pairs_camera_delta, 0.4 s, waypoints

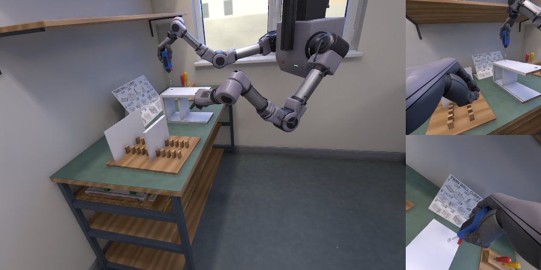R -233 -477 1415, 10 88 47, -96 -4 27, 36, tips 15 22 124, 23 73 125, 5 73 125, -13 72 122, -32 67 109. L 4 -145 1037, -5 37 93, 90 42 -11, 0, tips 14 -39 123, 20 -48 125, 5 -50 124, -11 -51 122, -37 -88 109. Base. Camera 1417, -11 -88 -47

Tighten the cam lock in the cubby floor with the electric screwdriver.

R: position x=+0 y=+8 z=+2 rotation rx=+0.0 ry=-0.1 rz=+0.0 grip=-15 thumb thumb_x=+3 thumb_y=+38 thumb_z=-15 index index_x=-2 index_y=-21 index_z=-6 middle middle_x=+0 middle_y=-14 middle_z=-4 ring ring_x=+0 ring_y=-6 ring_z=-1 little little_x=+0 little_y=+0 little_z=+0 | L: position x=+0 y=+0 z=+0 thumb thumb_x=+1 thumb_y=-4 thumb_z=-1 index index_x=+0 index_y=-3 index_z=+0 middle middle_x=+0 middle_y=+1 middle_z=+0 ring ring_x=+0 ring_y=+0 ring_z=+0 little little_x=+0 little_y=+0 little_z=+0 | base forward=+0 left=+0 turn_left=+0.0
